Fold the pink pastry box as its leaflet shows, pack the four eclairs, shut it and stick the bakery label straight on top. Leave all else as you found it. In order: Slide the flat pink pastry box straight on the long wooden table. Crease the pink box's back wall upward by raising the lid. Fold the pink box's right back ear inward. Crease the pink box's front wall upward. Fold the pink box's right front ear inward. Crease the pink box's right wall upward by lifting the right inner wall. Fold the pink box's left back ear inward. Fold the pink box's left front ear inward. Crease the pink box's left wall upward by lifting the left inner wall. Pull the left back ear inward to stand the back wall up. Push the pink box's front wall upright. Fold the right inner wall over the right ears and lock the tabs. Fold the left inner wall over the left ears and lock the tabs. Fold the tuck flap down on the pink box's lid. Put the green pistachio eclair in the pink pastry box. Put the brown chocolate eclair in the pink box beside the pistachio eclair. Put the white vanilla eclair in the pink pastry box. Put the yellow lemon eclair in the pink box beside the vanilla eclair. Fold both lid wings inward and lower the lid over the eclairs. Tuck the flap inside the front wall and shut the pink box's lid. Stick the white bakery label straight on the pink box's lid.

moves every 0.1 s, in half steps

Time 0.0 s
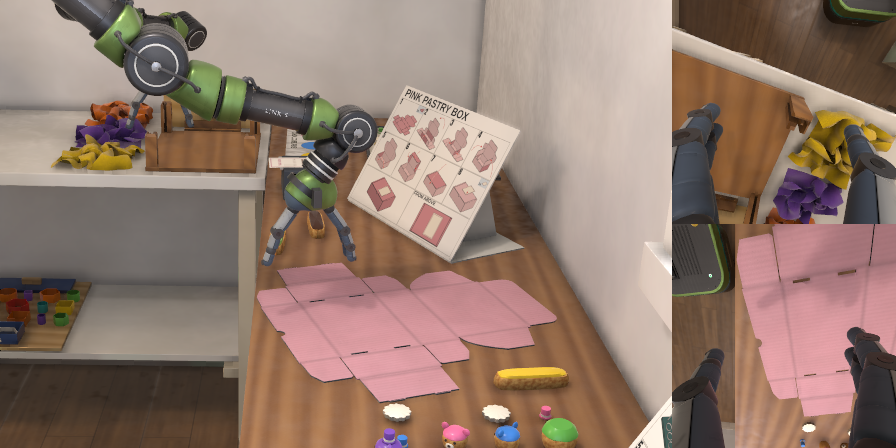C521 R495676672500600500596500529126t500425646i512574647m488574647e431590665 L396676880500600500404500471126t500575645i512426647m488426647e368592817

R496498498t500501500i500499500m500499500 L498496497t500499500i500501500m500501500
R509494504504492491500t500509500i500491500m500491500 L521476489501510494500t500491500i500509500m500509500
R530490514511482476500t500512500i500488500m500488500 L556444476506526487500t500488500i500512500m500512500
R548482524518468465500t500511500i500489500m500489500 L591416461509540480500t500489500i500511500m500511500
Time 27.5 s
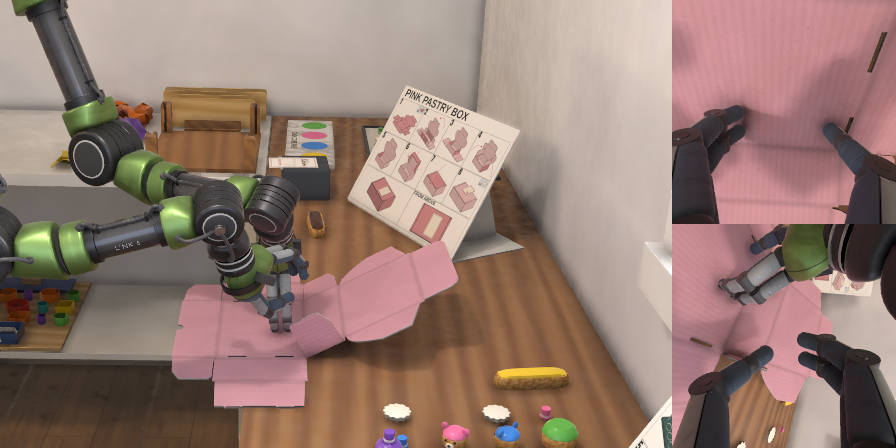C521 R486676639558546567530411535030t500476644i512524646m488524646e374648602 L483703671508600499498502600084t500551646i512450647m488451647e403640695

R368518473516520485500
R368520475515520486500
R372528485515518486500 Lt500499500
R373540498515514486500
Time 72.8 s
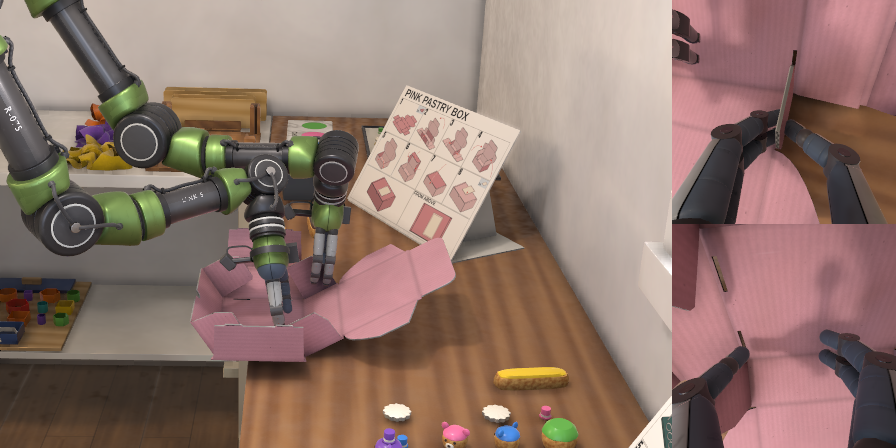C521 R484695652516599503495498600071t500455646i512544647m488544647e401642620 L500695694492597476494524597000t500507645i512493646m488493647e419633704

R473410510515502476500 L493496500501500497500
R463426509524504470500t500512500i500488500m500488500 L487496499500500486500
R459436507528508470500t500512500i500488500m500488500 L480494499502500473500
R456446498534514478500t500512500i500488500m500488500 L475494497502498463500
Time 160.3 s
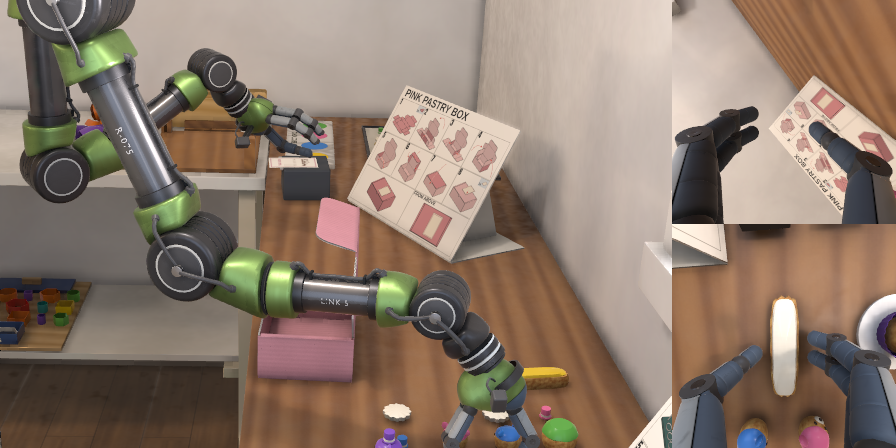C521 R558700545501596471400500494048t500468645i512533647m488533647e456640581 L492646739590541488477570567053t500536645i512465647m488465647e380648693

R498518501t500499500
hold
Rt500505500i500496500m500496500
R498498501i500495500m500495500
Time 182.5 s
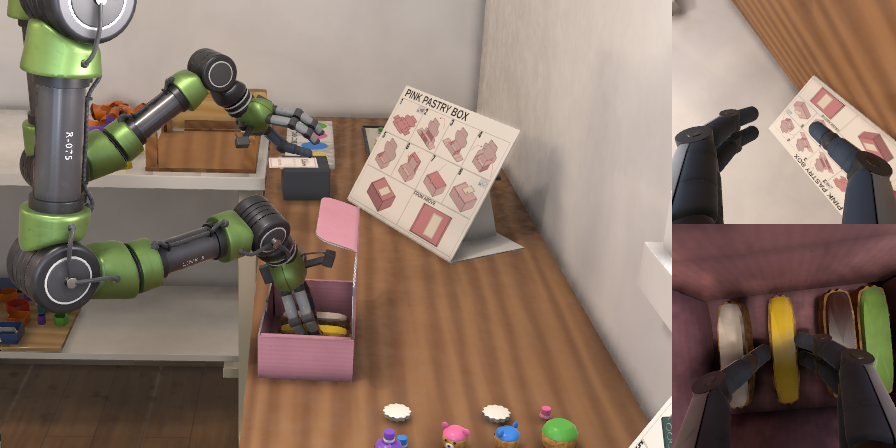C521 R497701651536593498494500400025t500478646i512519646m488521647e408646581 L492646739590541488477570567053t500536645i512465647m488465647e380648693

Rt500498500i500503500m500502500
Rt500497500i500505501m500504500
Rt500497500i500505501m500505500
Ri500504500
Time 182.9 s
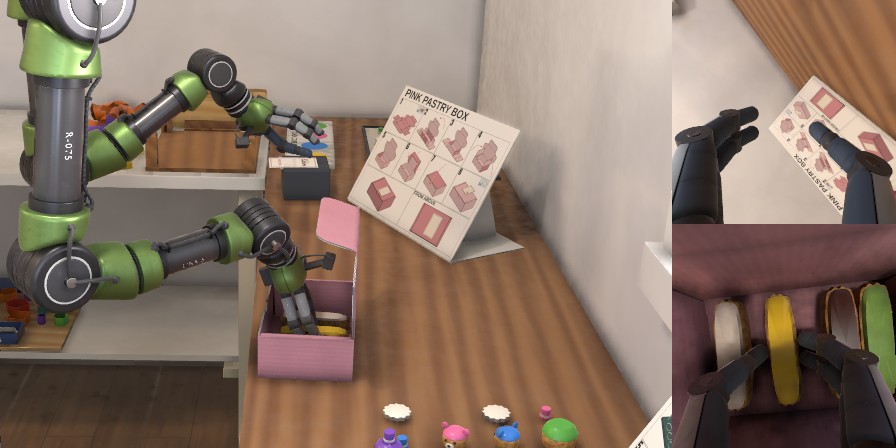C521 R497702651536593498494500400032t500474646i512524647m488524647e408647581 L492646740590541488477570567053t500536645i512465647m488465647e380648693

Ri500502500m500504500
Rm500503500
Rm500503500
hold
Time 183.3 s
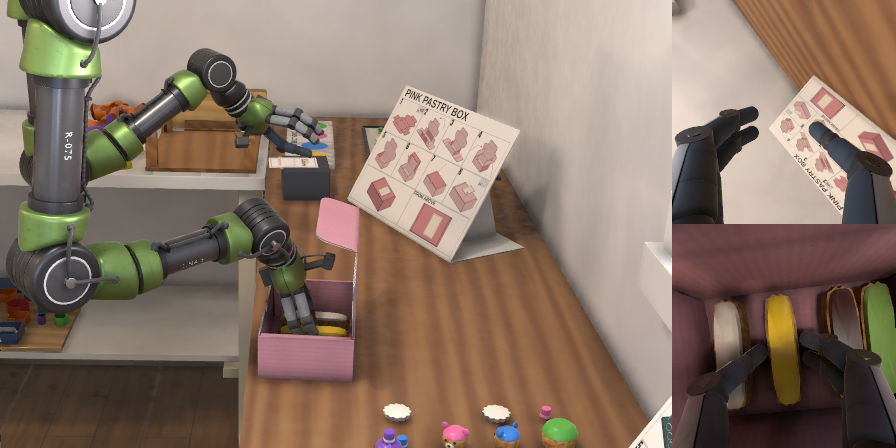C521 R497702651536593498494500400035t500473646i512525646m488527647e408646581 L492646739590541488477570567053t500536645i512465647m488465647e380648693

Rm500501500
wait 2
R494474499501500494500 L509500492510520505500t500495500i500505500m500505500
R489446498500500488500m500499500 L522500486518542510500
R476418496499498479500i500501500m500498500 L531500482527560513500t500495500i500505500m500505500
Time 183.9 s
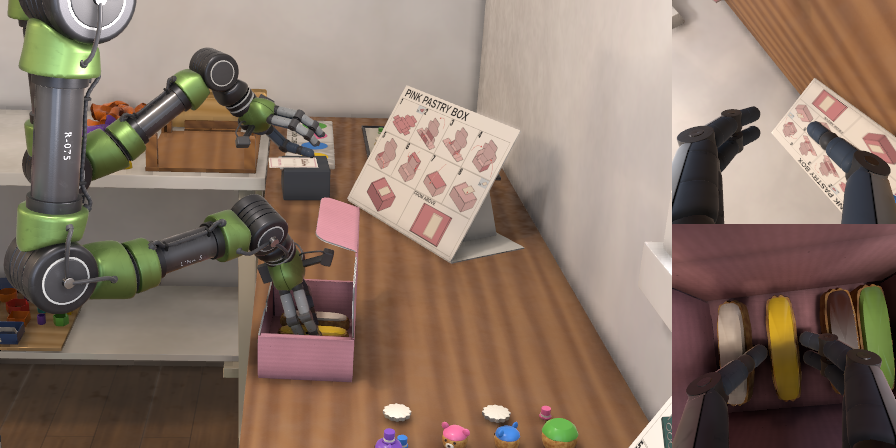C521 R496699651538592498494500400036t500473646i512525646m488528647e407646580 L493646738588544482481567572048t500533645i512468647m488468647e382648694

R463402495497498473500 L536502482531566511500t500495500i500506500m500505500
R444400491498498471500 L536502479533568510500t500495500i500506500m500505500
R433406488499498469500 L535502477533568507500t500497499i500503499m500503499
R446434490500498478500 L537500476534568505500t500494499i500505499m500505499
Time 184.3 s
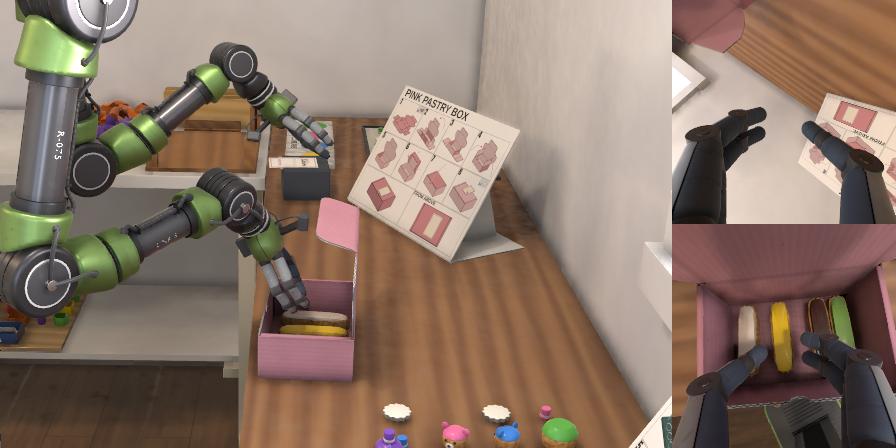C521 R489684650551586497495499400035t500473646i512526646m488526647e401644571 L499647735574554460507553585037t500527645i512474647m488473647e392647700

R467462493 L537500476536566501500t500499500i500502500m500502500
L538502478536566496500t500496499i500504499m500503499
L538504478534566495500t500501501i500500501m500500501
L538504478532568491500i500499500
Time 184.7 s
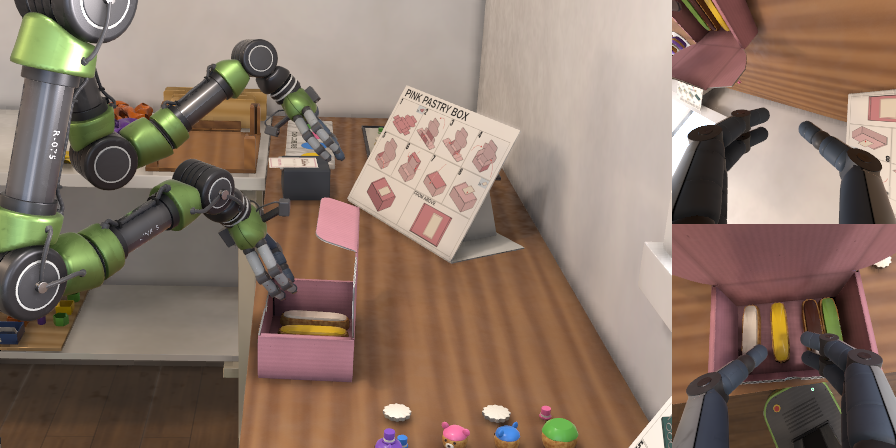C521 R486679649556583498496500400035t500473646i512526646m488526647e400642566 L505647731557563447539536585031t500524645i512477646m488476646e400645705

L537502476532568487500m500499501
L536502475530568483500
L536502475530566481500
L541502471528564480500
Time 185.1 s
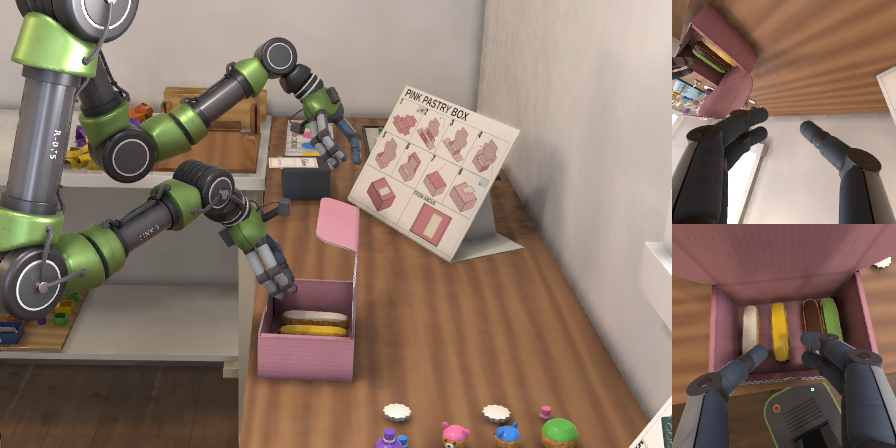C521 R485679649556583498496500400035t500473646i512526646m488526647e400642566 L511648727541569440570519569034t500526646i512475647m488475647e408642709

L545504471523558480500
L537502476515540486500
hold
hold
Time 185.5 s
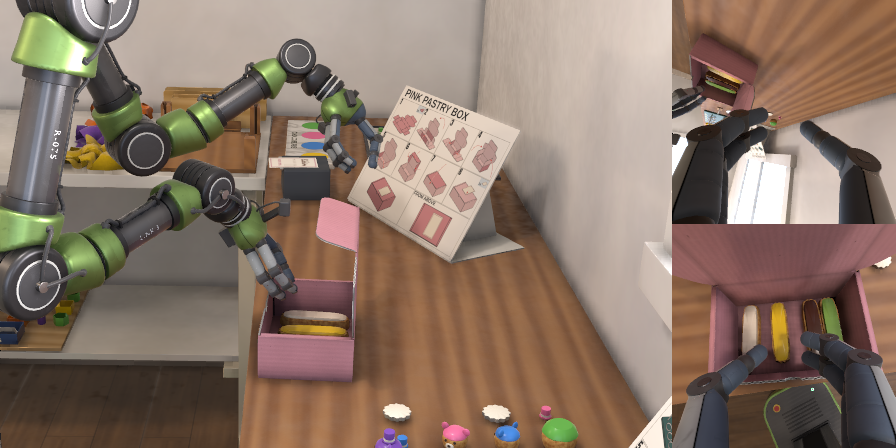C521 R486679649556583498496500400035t500473646i512526646m488526647e400642566 L517649723531572437587506549034t500526646i512475646m488475647e414640711

L498498497501502497500
hold
hold
hold
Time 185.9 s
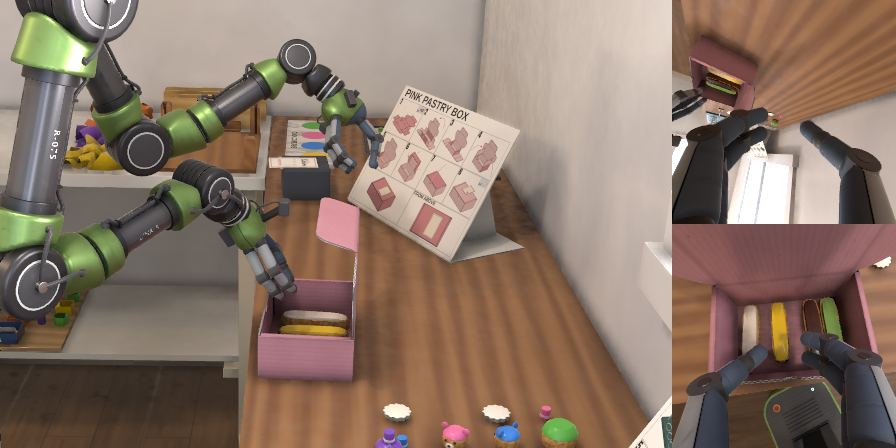C521 R485679649556583498496500400035t500473646i512526646m488526647e400642566 L517649723531572437587505549034t500526646i512475646m488475647e414640711

R500494500 L500494500
R500480500e501482502 L499480498e503482501
R499462498e501464502 L499462498e503464501
R497448499e500448500 L497446499e500448500
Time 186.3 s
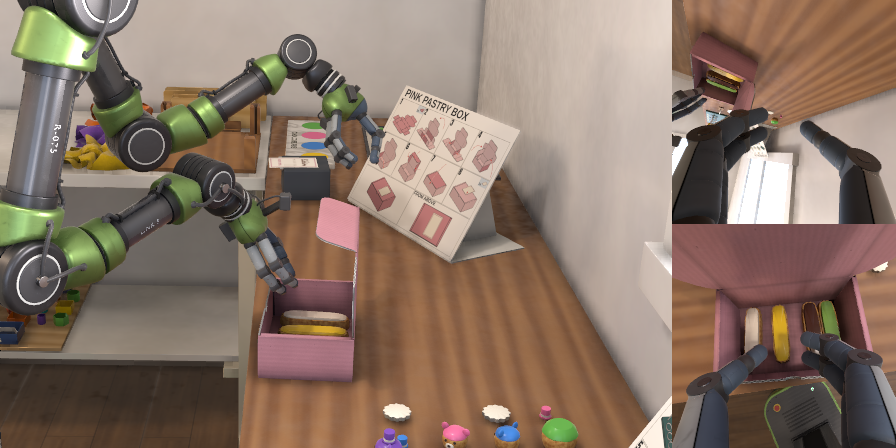C521 R486675649556583498496500400035t500473646i512526646m488526647e400641566 L517646723531572437587505549034t500526646i512475646m488475647e414638711

R497446499e500444500 L497446499e500444500
R497456499e500454500 L497456499e500454500
hold
hold
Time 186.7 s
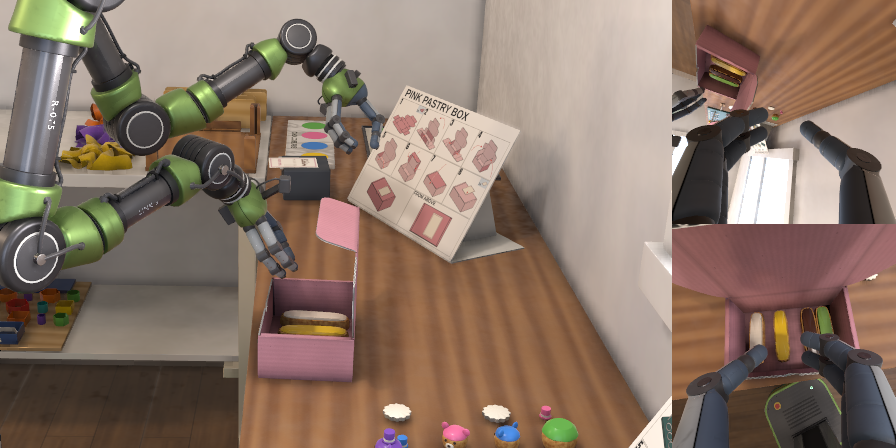C521 R485669649556583498496500400035t500473646i512526646m488526647e400633566 L517639723531572437587505549034t500526646i512475646m488475647e414630711

hold
hold
B499501498
B495506488
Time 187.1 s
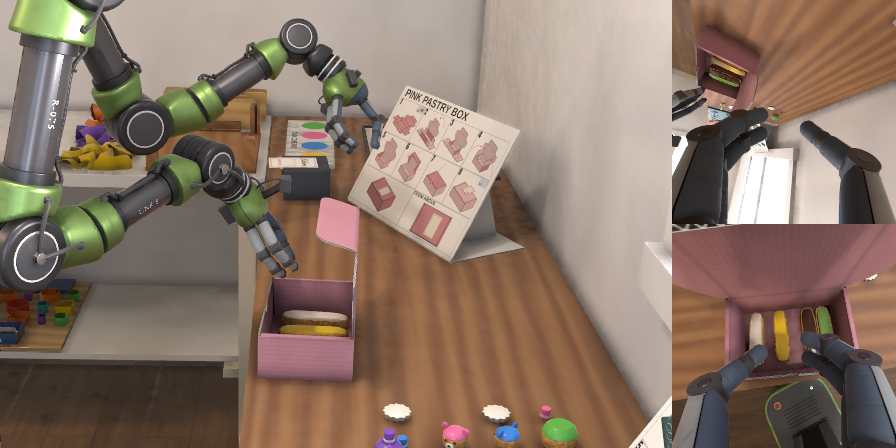C521 R486669649556583497496500400035t500473646i512526646m488526647e400633566 L517639723530572437587505548034t500526646i512475647m488475647e414630711

B488513471
B481522453
L489494502 B476528440
B473532433
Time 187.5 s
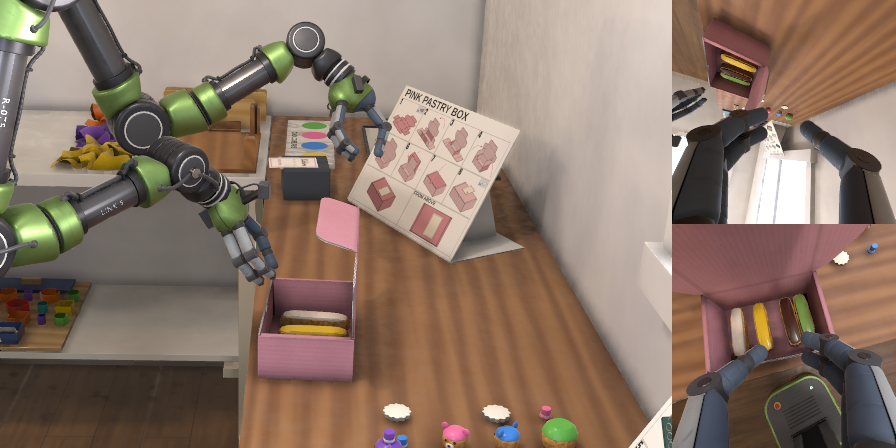C521 R476669640555583490482500402035t500473646i512526646m488526647e382632569 L517639708521572434593505535034t500526646i512475646m488475647e413630712

B473531433
B476528439
B481523451
B487515467
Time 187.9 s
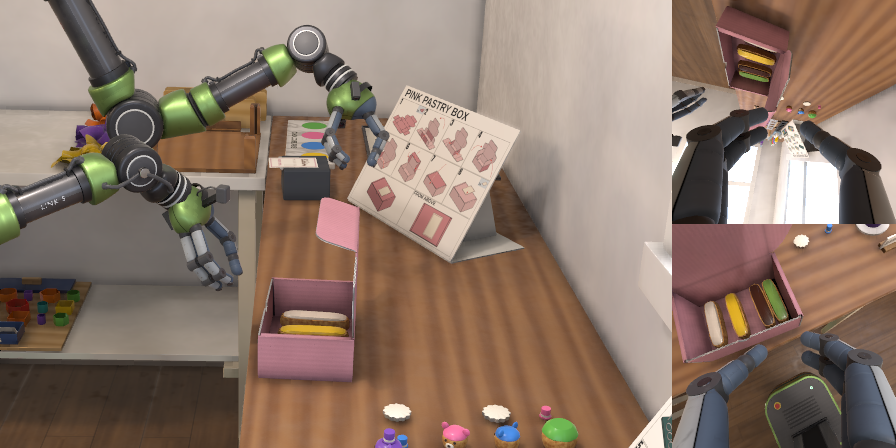C521 R462669633553583481466500406035t500473646i512526646m488526647e358633579 L514639694510571431598505520034t500526646i512475646m488475647e413630713

B494506485
hold
hold
hold
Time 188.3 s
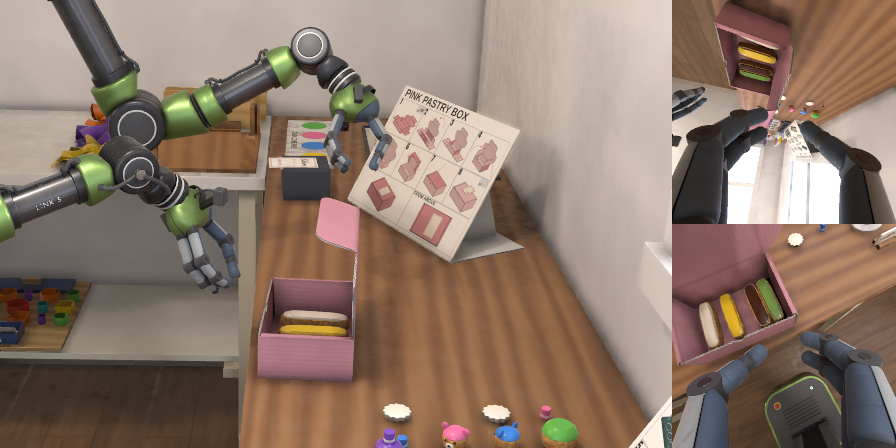C521 R462669631552583480464500407035t500473646i512526646m488526647e354633580 L515639691509572431598505518034t500526646i512475646m488475647e413630713

hold
hold
hold
hold
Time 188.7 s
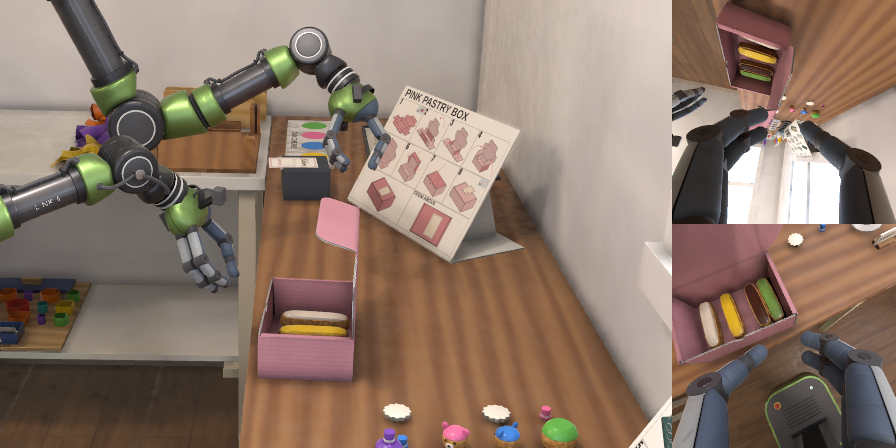C521 R462669632552583480465500407035t500473646i512526646m488526647e354632580 L515639692509572431598505518034t500526646i512475646m488475647e413630713

hold
hold
hold
hold
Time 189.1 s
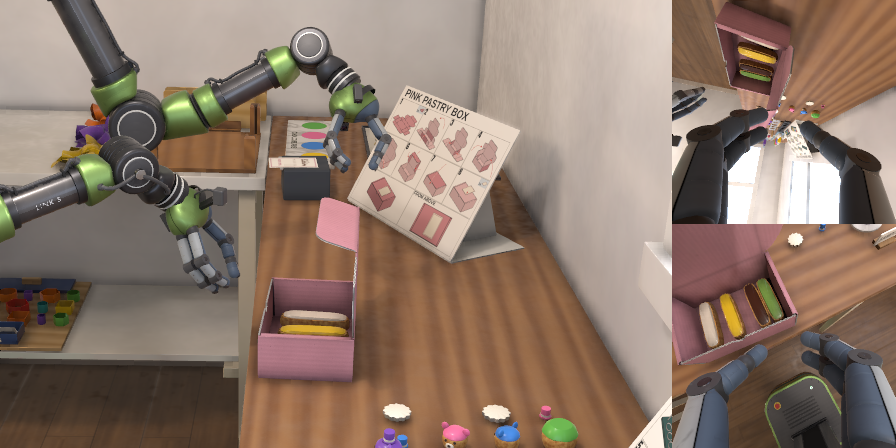C521 R462669632552583480464500407035t500473646i512526646m488526647e354633580 L515639691509572431598505518034t500526646i512475646m488475647e413630713

hold
R504496495484486489500i500499500m500499500 L497528502
R512496490470472479500 L495556503
R521496484457460470500 L495582503
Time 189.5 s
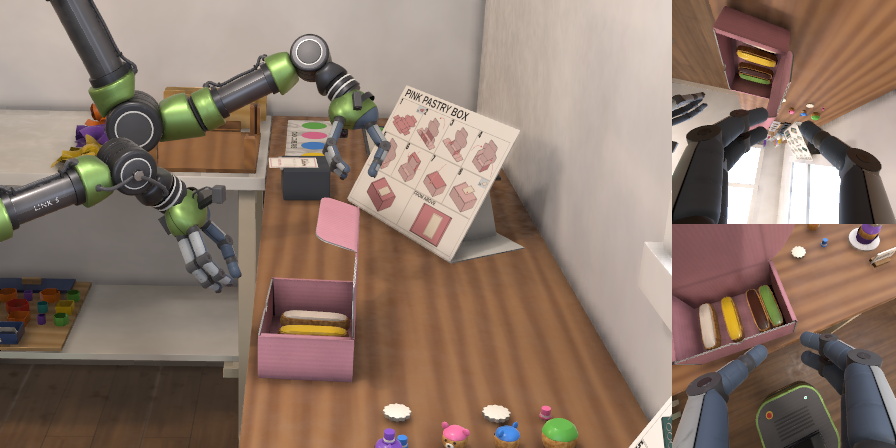C521 R463668631559577477472493404034t500473646i512525646m488525647e354632579 L515644692509572431598505518034t500526646i512475646m488475647e412630713

R523494483453456468500 L493584504500498500500
R523494483451454467500 L494564502
R523492483451454467500
R523494480451454467500
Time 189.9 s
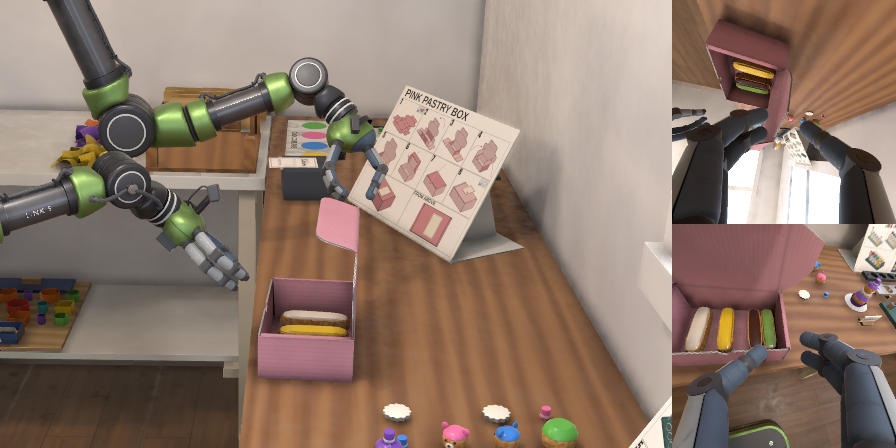C521 R468667628577559476493470405034t500473646i512525646m488525647e351631578 L514654692510571431598505519034t500526646i512475646m488475647e409632713

R523494480451454467500
R523494480451452467500
R523494480451452467500
R525494479449452469500
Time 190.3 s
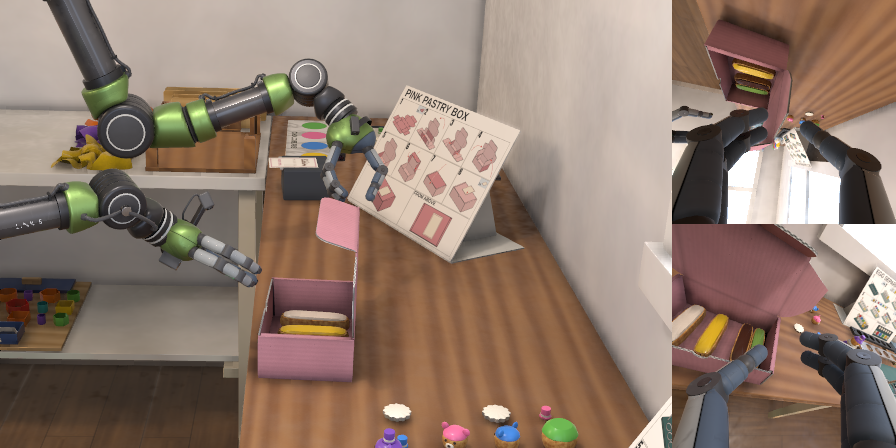C521 R472666625591539485509445417034t500473646i512525646m488525647e347630579 L514654692510572431598505519034t500526646i512475646m488475647e409632713

R525494479449454469500
R525492479451454467500
R525494479451452467500
R525492479451452467500
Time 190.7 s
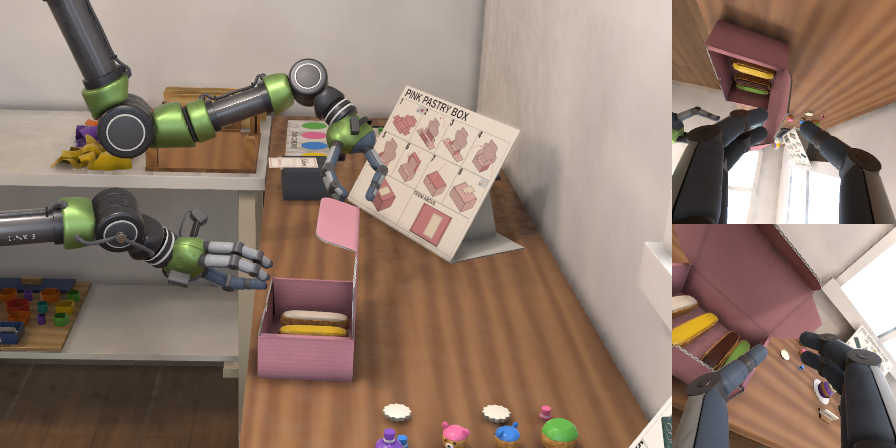C521 R477665622598520501516423439034t500473646i512525646m488525647e343629584 L514654692510572431598505519034t500526646i512475646m488475647e409632713

R526492478449452469500
R526492478449452469500
R526492478449452469500
R526492478451452467500
